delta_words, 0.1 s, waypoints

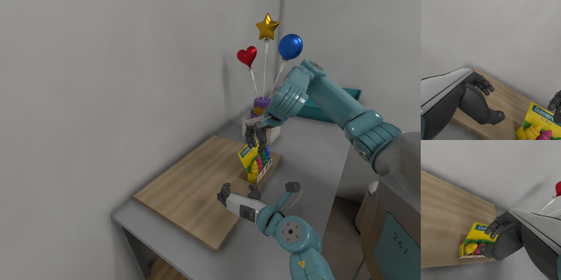R 124 388 586, 0 100 0, -37 -1 93, 27, tips 15 26 124, 24 68 126, 6 68 125. L 53 433 448, 7 33 94, 100 0 -7, 52, tips 15 -14 124, 21 -80 126, 4 -80 125. Base. Camera 555, -4 51 86, 100 7 0

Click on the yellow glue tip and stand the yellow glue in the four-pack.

R right 0 tipaway 0 open 1t500500500i500500500m500501500 L up 4 near 3 tipaway 0 open 1t500500500i500500499m500500500 B500500500
